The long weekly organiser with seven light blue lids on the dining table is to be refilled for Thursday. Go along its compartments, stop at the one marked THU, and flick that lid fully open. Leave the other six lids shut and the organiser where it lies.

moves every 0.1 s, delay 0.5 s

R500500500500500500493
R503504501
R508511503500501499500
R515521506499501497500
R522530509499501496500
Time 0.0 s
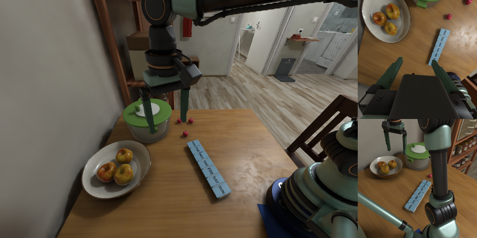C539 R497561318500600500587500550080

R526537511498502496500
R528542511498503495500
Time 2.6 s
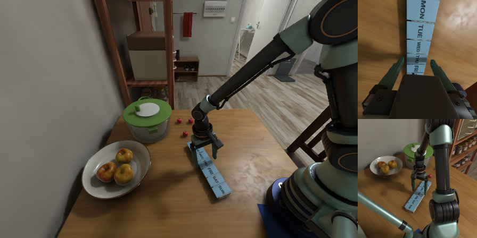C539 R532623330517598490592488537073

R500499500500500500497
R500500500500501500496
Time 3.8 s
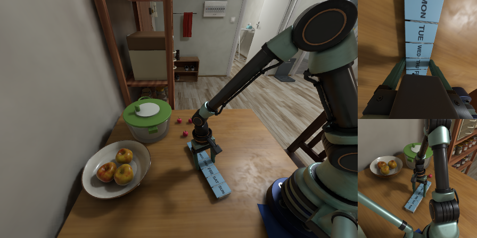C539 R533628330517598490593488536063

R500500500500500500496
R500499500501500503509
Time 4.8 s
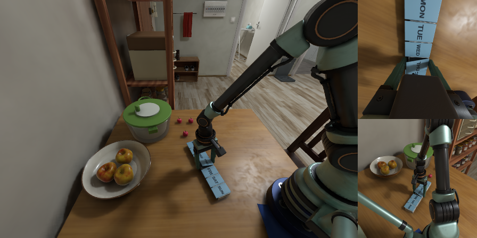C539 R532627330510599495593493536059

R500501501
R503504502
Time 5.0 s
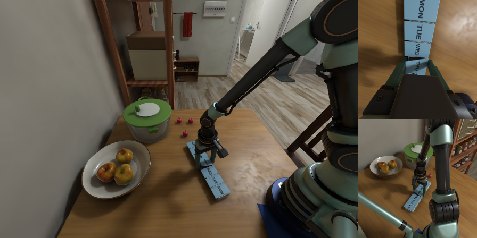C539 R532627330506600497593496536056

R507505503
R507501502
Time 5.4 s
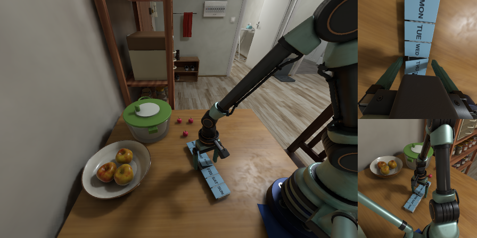C539 R532627330505600497593496536080

R502491501500501500500
R503490501
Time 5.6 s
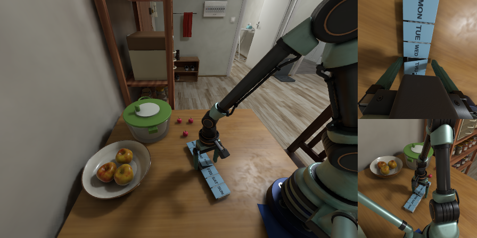C539 R533628331505600497593496536080

R504489501500501500500
R505488501500501500500
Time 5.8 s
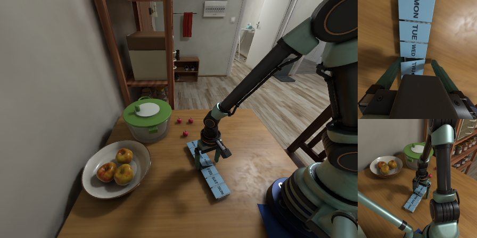C539 R535628331505600497593496536080

R505486501500501500500
R506484502500502500500
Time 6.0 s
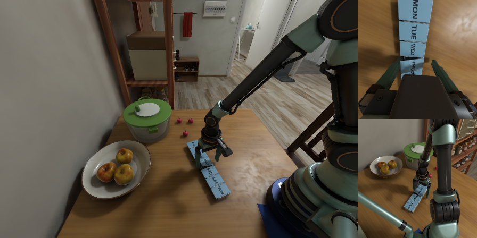C539 R535626332505600497593496536080

R509483502500503500500
R513484503500504500500
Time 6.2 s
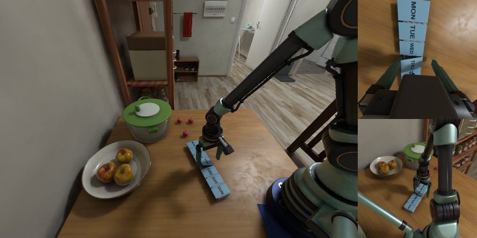C539 R535624332505600497594496535080

R515485504500505500500
R518488505500506500500
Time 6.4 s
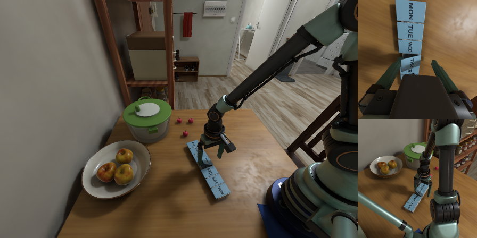C539 R537621332505600497594497534080

R520492505500506500500
R520498505499507499500
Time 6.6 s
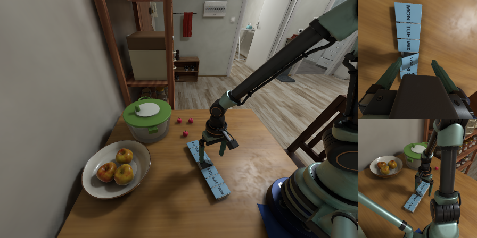C539 R538617333505600497595497533080

R518502504499507499500
R514503503500505500500
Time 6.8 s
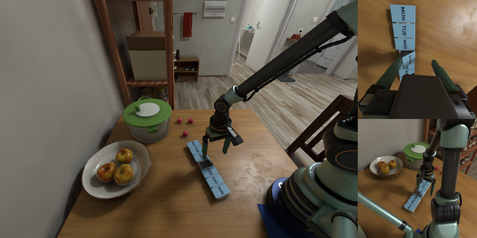C539 R541614333504600497596497529080

R510503502500503500500
R505502501500502500500
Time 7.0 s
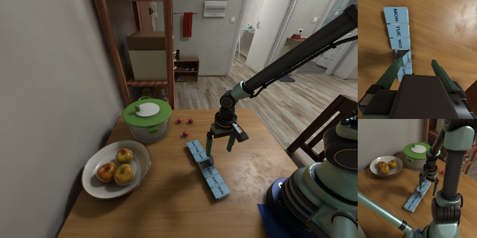C539 R546611335504600497597497525080

hold
R500501500
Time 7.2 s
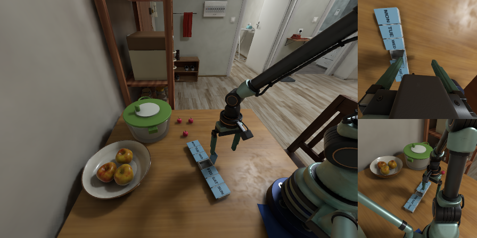C539 R550611336505600496598496520080

hold
hold
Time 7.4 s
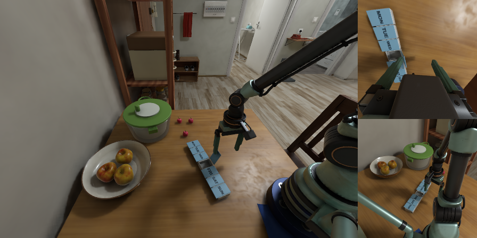C539 R553612337504600496599497516080

hold
R496493499500499500500
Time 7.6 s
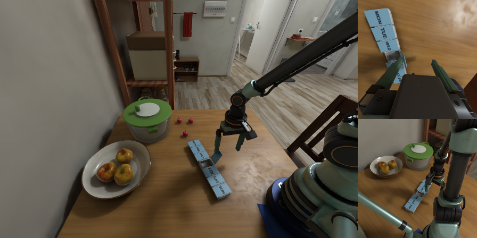C539 R554612337504600496599497515080

R492485498500497500500
R489475497500496500500
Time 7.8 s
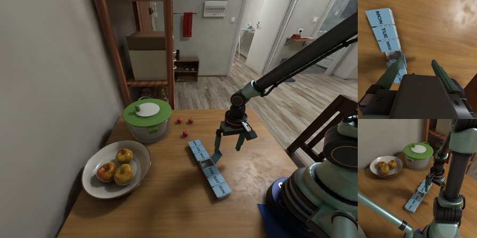C539 R554612337504600496599497515080

R488467497500496500500
R490463497500496500500
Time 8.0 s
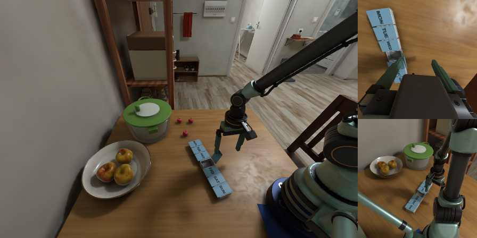C539 R554612337504600496599497515080

R493464498
R496474499500499500500
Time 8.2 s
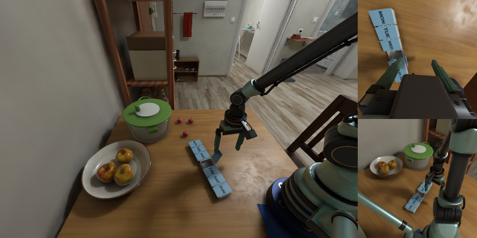C539 R553610336504600496599496516080

R497483500500499500500
R499492500
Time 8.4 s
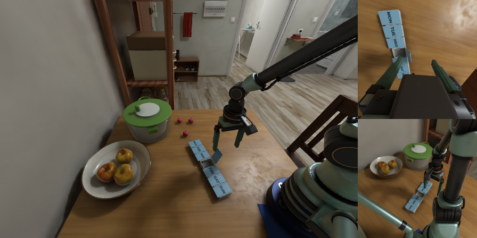C539 R550604336504600496598497519080

hold
hold
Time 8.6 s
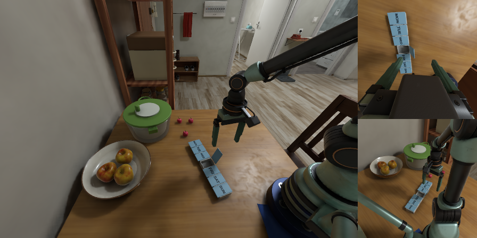C539 R548596335504600497597497522080

hold
hold
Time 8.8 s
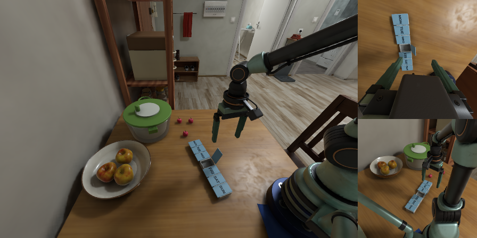C539 R547591335504600497597497523080

hold
hold
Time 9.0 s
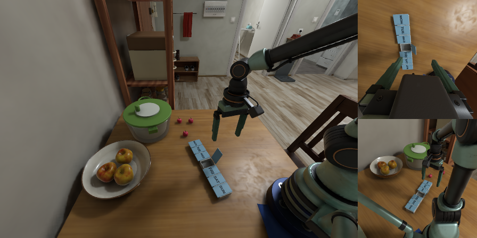C539 R547590335504600497597497523080

hold
hold
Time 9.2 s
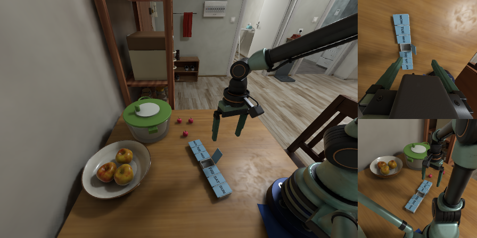C539 R547590335504600497597497523080

hold
hold
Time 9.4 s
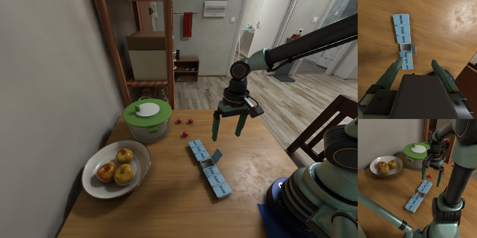C539 R547590335504600497597497523080

hold
hold
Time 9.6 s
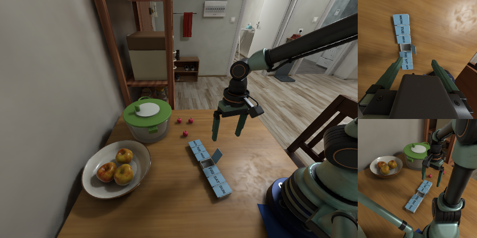C539 R547590335504600497597497523080

hold
hold
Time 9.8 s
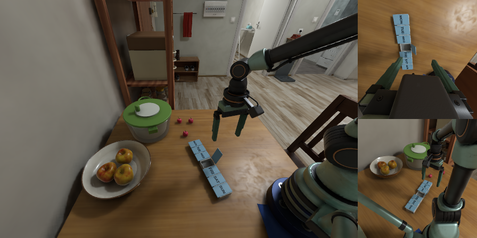C539 R547590335504600497597497523080

done
